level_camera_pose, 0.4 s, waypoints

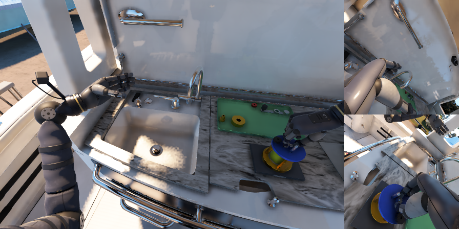R 383 425 277, -1 100 0, -99 -1 15, 4, tips 15 33 124, 16 59 125, 6 45 63, -10 42 56, -22 41 51. L -145 287 410, 100 -7 2, 1 -7 -100, 96, tips 15 12 123, 21 -106 124, 4 -106 125, -13 -107 122, -28 -104 102. Base. Camera 543, 0 72 70, 100 0 0
R596606319499600500401499515004t500500500i500500500m500500500r500500500l500500500 L464572353600493502501493400096t500500500i500500500m500500500r500500500l500500500 B500500500

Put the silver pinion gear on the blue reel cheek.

R596605319499600500401499515008t501497500i500503500l501500500
